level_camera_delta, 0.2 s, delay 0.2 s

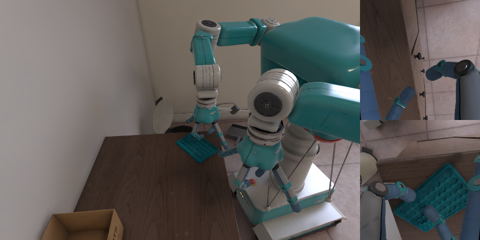R 46 496 550, -3 100 -4, -78 -5 -62, 20, tips 0 -17 111, 93 0 111, 0 17 111, -93 0 111. L 126 407 297, -4 100 -3, 78 5 62, 26, tips 0 19 112, 94 0 111, 0 -20 111, -96 0 109. Camera 1278, -5 61 79, 100 8 0

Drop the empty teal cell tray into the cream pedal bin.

R500504501500500500499t500500500i503500497m500500500r497500497 L500500500500500500501t500500500i503500497m500500500r500500500
